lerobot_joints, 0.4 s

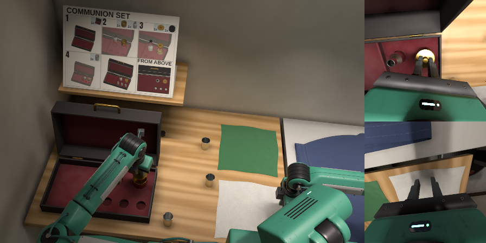R joints 82 34 -95 119 -101 85 -4, 458 -89 58, 0 1 -100, -100 0 0, 30. L joints 25 70 -21 113 73 -90 14, 518 453 102, 20 -6 -98, -26 -97 1, 15. Torso joints 596. Base. Camera -321 285 1355, 66 2 -75, 9 -99 6
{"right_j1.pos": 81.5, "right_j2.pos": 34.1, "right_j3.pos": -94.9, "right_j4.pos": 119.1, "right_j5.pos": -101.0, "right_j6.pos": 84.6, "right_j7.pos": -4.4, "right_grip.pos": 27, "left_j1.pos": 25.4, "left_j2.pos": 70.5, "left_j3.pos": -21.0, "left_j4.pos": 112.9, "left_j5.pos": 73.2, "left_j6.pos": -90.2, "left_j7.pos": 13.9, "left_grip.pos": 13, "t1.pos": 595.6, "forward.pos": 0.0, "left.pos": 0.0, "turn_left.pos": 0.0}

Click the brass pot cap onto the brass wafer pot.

{"right_j1.pos": 81.6, "right_j2.pos": 34.0, "right_j3.pos": -94.9, "right_j4.pos": 119.0, "right_j5.pos": -101.0, "right_j6.pos": 84.6, "right_j7.pos": -4.4, "right_grip.pos": 27, "left_j1.pos": 24.2, "left_j2.pos": 70.6, "left_j3.pos": -21.1, "left_j4.pos": 112.8, "left_j5.pos": 72.7, "left_j6.pos": -89.0, "left_j7.pos": 13.8, "left_grip.pos": 7, "t1.pos": 595.6, "forward.pos": -0.1, "left.pos": -0.1, "turn_left.pos": 0.0}
